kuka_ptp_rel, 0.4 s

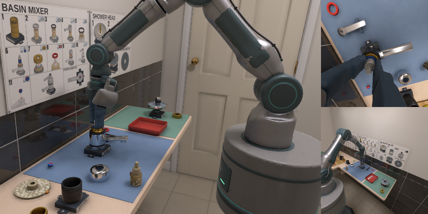R joints 5 38 94 2 47 -44, 624 -40 114, 2 2 -100, -61 79 1, 22. Torso joints 169. Base. Camera 396 845 472, 1 -95 -30, -100 -3 7

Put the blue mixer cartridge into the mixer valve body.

PTP_REL {A1 -0.05, A2 0.07, A3 0.03, A4 0.00, A5 -0.10, A6 0.03}
GRIP(33.5)
